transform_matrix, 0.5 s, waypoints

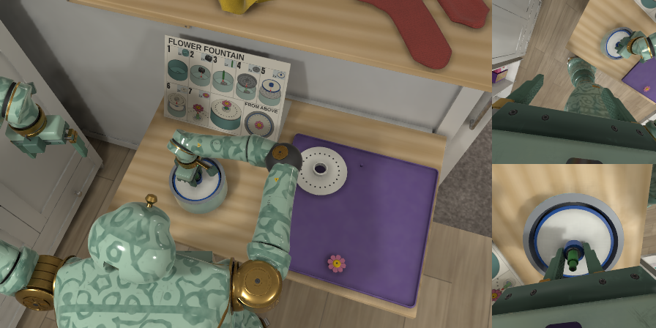R 446 -32 974, 0 0 -100, -95 31 0, 35. L 326 218 1367, 0 -1 -100, 2 -100 1, 110. Base. Camera -164 -280 2279, 45 6 -89, 3 -100 -6
right matrix: -0.308 -0.951 -0.004 0.446 -0.951 0.308 -0.004 -0.032 0.006 0.003 -1.000 0.974; gripper: 0.035
left matrix: 1.000 0.017 0.004 0.326 0.017 -1.000 -0.015 0.218 0.003 0.015 -1.000 1.367; gripper: 0.110
base: 0.000 0.000 0.000

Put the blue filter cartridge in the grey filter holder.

right matrix: -0.308 -0.951 -0.005 0.447 -0.951 0.308 -0.005 -0.031 0.006 0.003 -1.000 0.974; gripper: 0.054
left matrix: 1.000 0.017 0.003 0.326 0.017 -1.000 -0.015 0.218 0.003 0.015 -1.000 1.367
